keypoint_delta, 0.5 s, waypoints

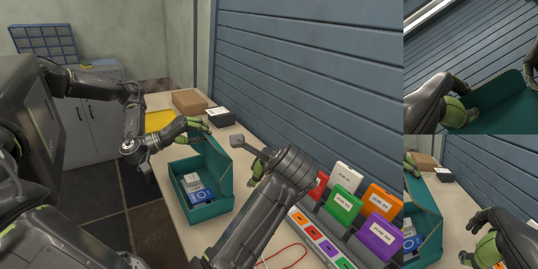R 149 401 417, -21 94 27, 46 -15 88, 40, tips 15 20 124, 24 74 125, 6 74 125, -10 40 66, -22 40 60. L 18 359 552, 91 33 24, -31 94 -12, 6, tips 15 -37 124, 24 -59 126, 7 -57 126, -10 -40 64, -21 -40 57. Base. Camera 592, 1 55 84, 100 -2 0

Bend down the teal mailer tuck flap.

R501501500502498504497500496t500499500i500500500m500499500r500500499l500500500 L494558496505496502509447503t500512500i499487498m498486497r500500503l500500501 B500500500
